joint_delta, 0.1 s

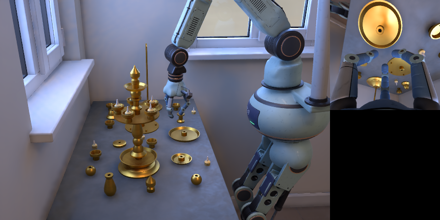R joints -5 32 119 -16 24 17, 420 14 97, 2 -10 -99, 100 4 1, 36, tips 0 -26 146, 23 13 146, -23 13 146. Torso joints 308. Base. Camera 525 1285 648, -5 -92 -39, -100 5 -1

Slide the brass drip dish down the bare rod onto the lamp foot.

R493512546607438376499t500500500i500500500m501500500 B500500500
